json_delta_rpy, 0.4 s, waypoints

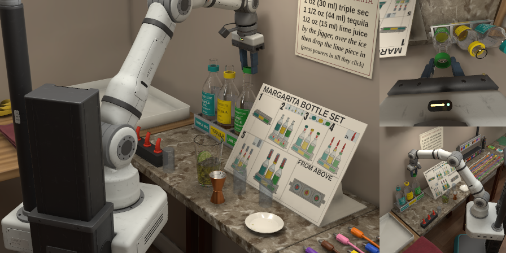R 668 -217 287, 11 -7 -99, 60 80 1, 40. Base. Camera -1195 -640 865, 88 30 -38, 32 -95 0

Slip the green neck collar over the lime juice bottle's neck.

{"arm": {"position": {"x": -4.0, "y": 2.8, "z": -5.2}, "rotation": {"roll": -0.5, "pitch": -0.6, "yaw": 0.0}, "grip": 0.32}, "base": {"forward": -0.3, "left": 0.0, "turn_left": 0.0}}
